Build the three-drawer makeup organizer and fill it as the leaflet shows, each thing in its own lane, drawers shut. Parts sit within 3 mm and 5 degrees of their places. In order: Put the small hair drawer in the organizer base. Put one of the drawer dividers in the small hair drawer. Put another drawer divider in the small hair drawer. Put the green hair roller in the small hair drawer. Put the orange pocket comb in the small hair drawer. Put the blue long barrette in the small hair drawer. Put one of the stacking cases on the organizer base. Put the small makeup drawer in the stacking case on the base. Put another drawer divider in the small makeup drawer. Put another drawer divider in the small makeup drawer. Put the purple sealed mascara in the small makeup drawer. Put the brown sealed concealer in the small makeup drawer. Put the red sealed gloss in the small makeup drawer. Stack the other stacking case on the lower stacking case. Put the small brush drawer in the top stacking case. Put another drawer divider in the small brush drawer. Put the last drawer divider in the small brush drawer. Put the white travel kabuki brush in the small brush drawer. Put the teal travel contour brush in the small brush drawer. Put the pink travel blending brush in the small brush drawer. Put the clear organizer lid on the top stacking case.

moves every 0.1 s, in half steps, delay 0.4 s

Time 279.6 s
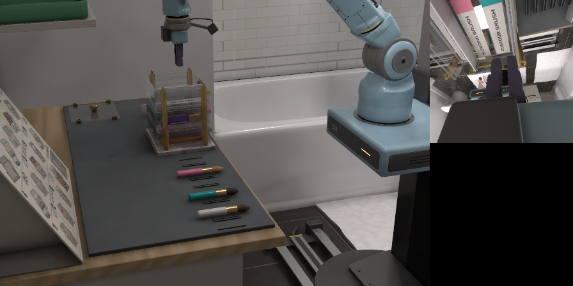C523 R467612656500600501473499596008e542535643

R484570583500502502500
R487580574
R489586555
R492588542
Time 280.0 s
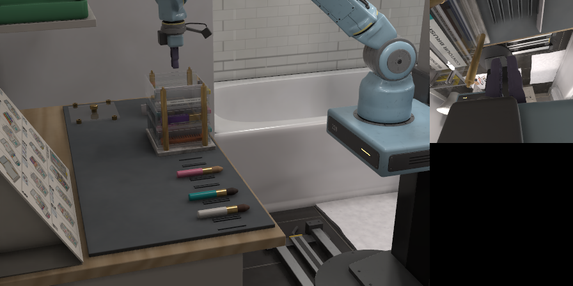C523 R462620677500600501473499596008e534541653

R495572524
R498548509
R500524502
hold
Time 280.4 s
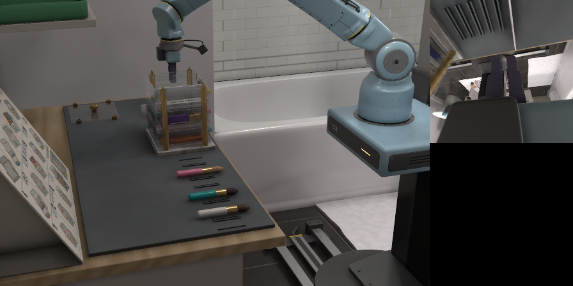C523 R459637693499600501473499596008e526551663

hold
hold
hold
hold
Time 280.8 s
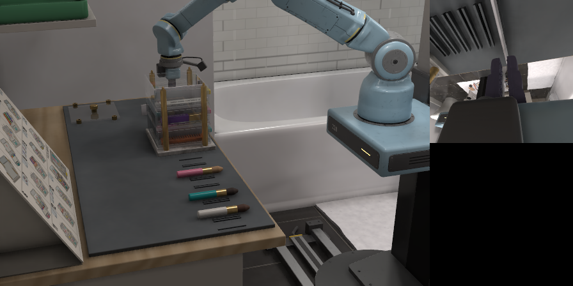C523 R459649696499600501473498596008e522557666

hold
hold
hold
hold
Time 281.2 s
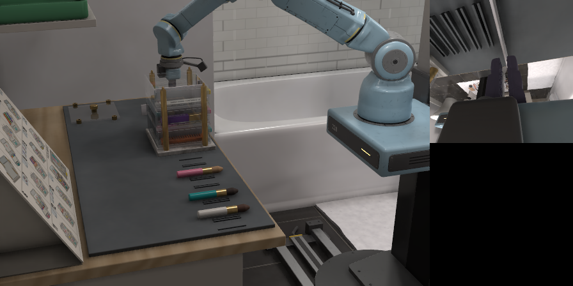C523 R459649697499600502473498596008e522557666

hold
hold
hold
hold
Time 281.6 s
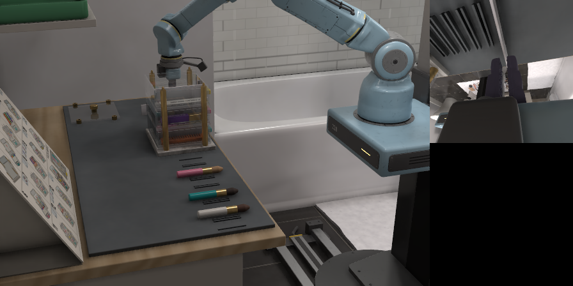C523 R459649697499600502473498596008e522557666

hold
R487504497
R474510493
R474522493498498500500
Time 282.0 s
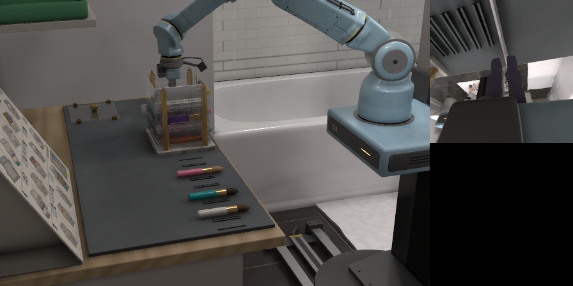C523 R459649697499600502473498596008e522557666

R485530497e483530497
R492528502e489522496
R496522501
hold
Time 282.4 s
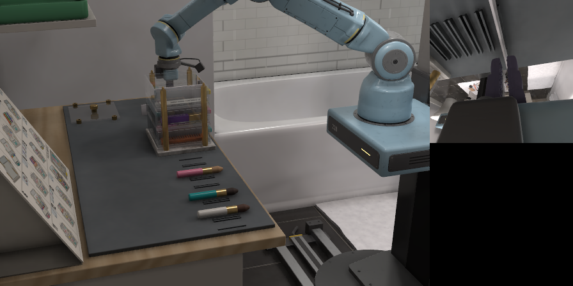C523 R456650696499600502473498596008e521560666

hold
R500500500
R500500500500500500492
hold
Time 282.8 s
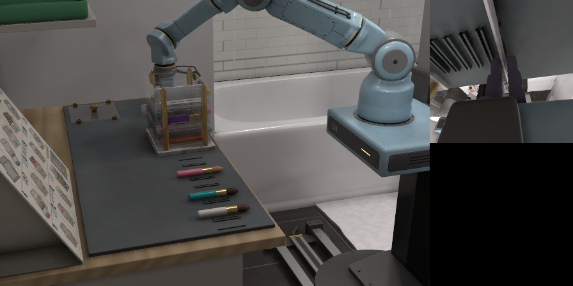C523 R453655696499600501472499596008e518565666

hold
hold
hold
hold
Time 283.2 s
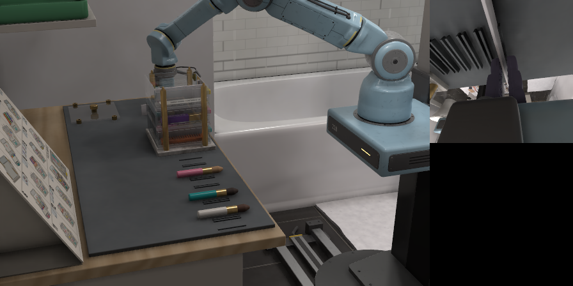C523 R453655696499600501472499596007e518565666

hold
hold
hold
hold
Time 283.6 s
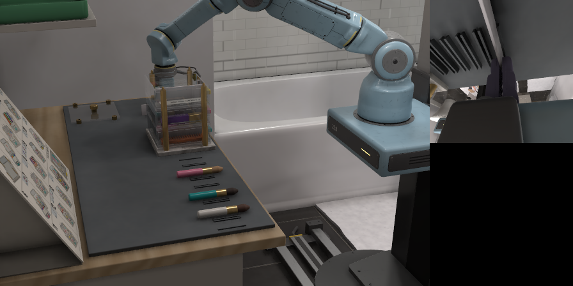C523 R453655696499600501472499596001e518565666

hold
hold
hold
hold
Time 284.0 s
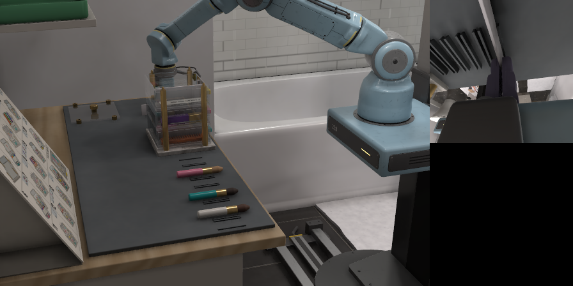C523 R453655696499600501472499596001e518565666

hold
hold
hold
hold
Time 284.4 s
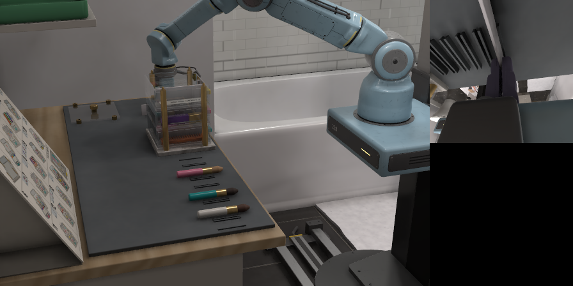C523 R453655696499600501472499596001e518565666

R502480498
R501454496
R503426487
R506410478
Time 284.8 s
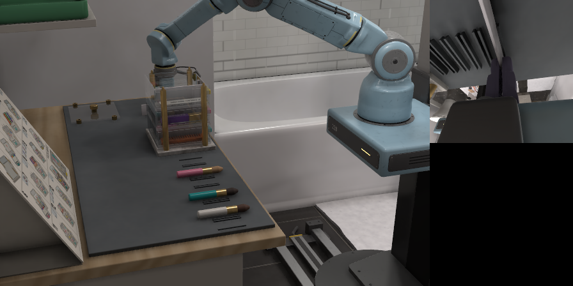C523 R453655696499600501472499596001e518565666

R509406465500500502500
R513408452
R515414442500500502500
R515418436498500502500
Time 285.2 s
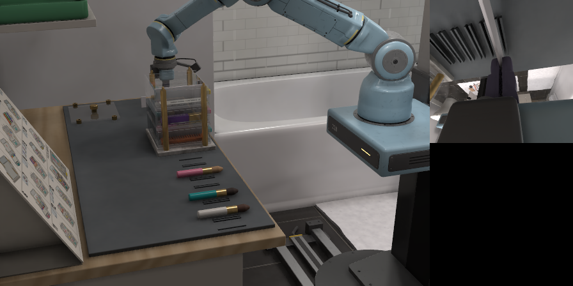C523 R454647695499600501472499596001e521560665

R518422429
R519428425498500502500
R520434418
R521442416498500502500
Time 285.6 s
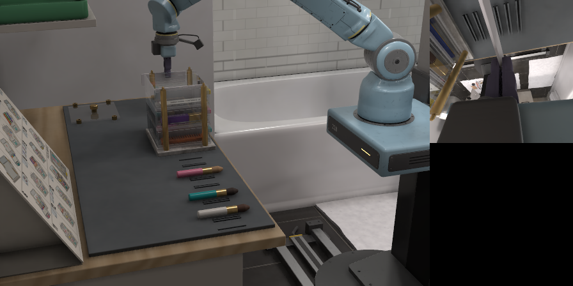C523 R457627685497600501473498596001e529547658

R523454412499500504500e542470455
R523468412
R519496423498500502500
R513524444
